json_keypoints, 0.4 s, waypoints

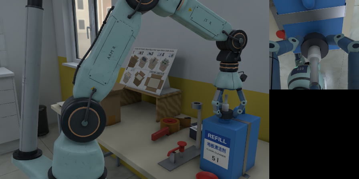R 398 -251 249, 0 0 -100, -74 -67 0, 47, tips 0 -30 146, 28 16 146, -27 17 146. Base. Camera -386 -494 524, 74 63 -24, 65 -76 -1
{"arm": {"points": [398.4, -250.6, 369.4, 423.2, -228.7, 249.2, 373.0, -273.6, 249.5], "thumb": [0.0, -30.5, 145.6], "index": [28.0, 16.3, 145.8], "middle": [-27.4, 16.8, 146.0]}, "base": [0.0, 0.0, 0.000]}

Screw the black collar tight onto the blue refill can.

{"arm": {"points": [397.8, -250.7, 368.4, 424.1, -253.6, 248.5, 372.2, -248.8, 248.3], "thumb": [0.0, -17.9, 141.1], "index": [8.5, 8.3, 138.3], "middle": [-8.9, 7.8, 139.0]}, "base": [-0.1, 0.0, 0.000]}
